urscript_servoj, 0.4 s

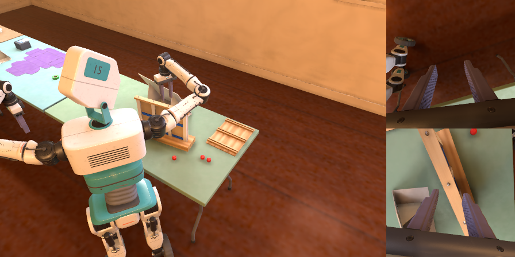R joints 107 69 -86 97 99 -109 17, 428 -403 363, 0 0 -100, -22 98 0, 46. L joints 116 68 -97 96 102 -106 -37, 432 398 362, 0 0 -100, 92 40 0, 53. Torso joints 394. Base. Camera -919 -38 1334, 69 -28 -66, -37 -93 1
servoj([1.8733, 1.2098, -1.4943, 1.6880, 1.7285, -1.9100, 0.2896]) # right
rq_move(163) # right
servoj([2.0180, 1.1887, -1.6863, 1.6780, 1.7750, -1.8526, -0.6534]) # left
rq_move(150) # left
set_torso([0.394])
set_base([0.000, 0.000, 0.0000])

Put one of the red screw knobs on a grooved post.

servoj([1.8727, 1.2047, -1.4950, 1.6847, 1.7275, -1.9112, 0.2910]) # right
servoj([2.0187, 1.1939, -1.6853, 1.6822, 1.7738, -1.8513, -0.6543]) # left
set_base([0.000, 0.000, -0.1530])
